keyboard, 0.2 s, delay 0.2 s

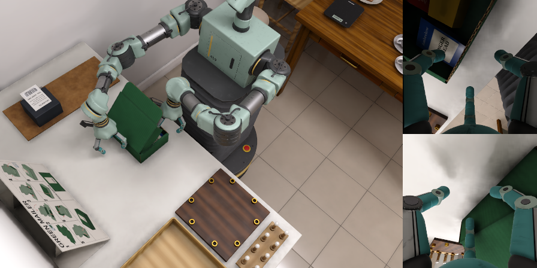R -202 1443 753, 19 98 -10, 69 -6 72, 76, tips 0 -46 147, 39 23 146, -39 23 147. L 14 1432 846, -15 98 -15, -28 10 95, 92, tips 0 54 147, 47 -27 147, -47 -27 147. Base. Camera 1489, 10 86 49, 99 -11 0

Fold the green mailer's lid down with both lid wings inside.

L> a1 f11 s2
